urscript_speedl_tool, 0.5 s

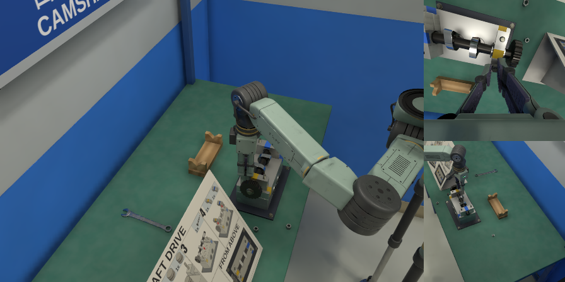R 76 798 772, 0 100 1, -16 1 -99, 12. Base. Camera 945, -2 67 74, 100 3 0

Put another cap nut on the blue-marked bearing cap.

speedl(in_tool([0.000, -0.002, 0.000, 0.00, 0.00, 0.01]), a=5)
rq_move(198)
set_base([0.000, 0.000, 0.000])
